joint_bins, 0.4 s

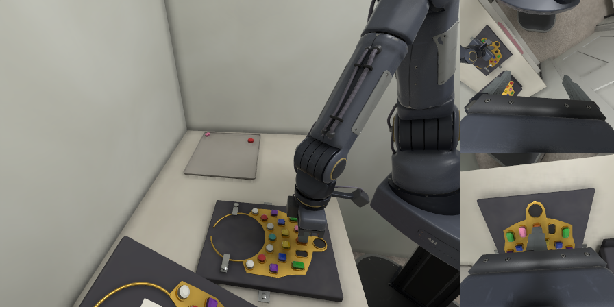R joints -13 29 -29 116 -11 34 46, 395 -277 47, 0 0 -100, 76 65 0, 0. L joints -42 24 5 55 -17 115 42, 377 32 466, 0 0 -100, 0 100 0, 110. Torso joints 506. Base. Camera 722 -117 518, -50 -65 -57, -77 64 -5

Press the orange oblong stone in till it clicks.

127 127 128 128 128 131 129 0 128 127 128 129 128 127 128 255 129 128 128 128
